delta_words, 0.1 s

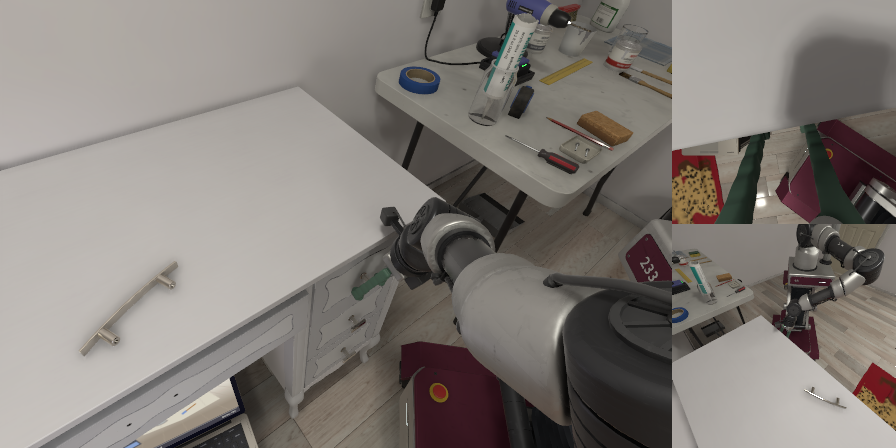R 124 607 404, -21 94 28, 79 -1 62, 41. Camera 671, 7 73 68, 100 -9 0

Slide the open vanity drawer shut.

R left 2 away 6 tipaway 0 close 9
